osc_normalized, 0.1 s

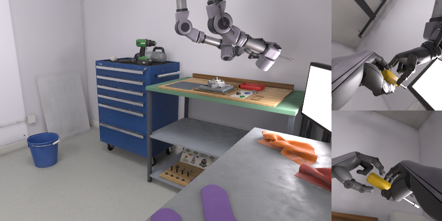R 520 -1 1138, 45 83 -34, 45 12 88, 22, tips 14 34 123, 23 71 125, 5 72 125, -12 43 56, -28 40 51. L 497 26 1152, 77 -57 -30, -10 36 -93, 40, tips 15 -19 124, 23 -74 126, 5 -74 125, -11 -40 66, -27 -37 60. Base. Camera -324 -1410 1243, 17 94 -29, 99 -17 1

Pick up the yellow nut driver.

[0.000, 0.000, 0.000, 0.000, 0.000, 0.000, 0.84, 0.000, 0.000, 0.000, 0.000, 0.000, 0.000, 0.000, 0.000, 0.000, 0.000, 0.000, 0.000, 0.000, 0.000, 0.000, 0.000, 0.000, 0.000, 0.000, 0.000, 0.000, 0.35, 0.000, -0.008, 0.000, -0.001, 0.011, 0.000, 0.000, 0.010, 0.000, 0.000, 0.000, 0.000, 0.000, 0.000, 0.000, 0.000, 0.000, 0.000]
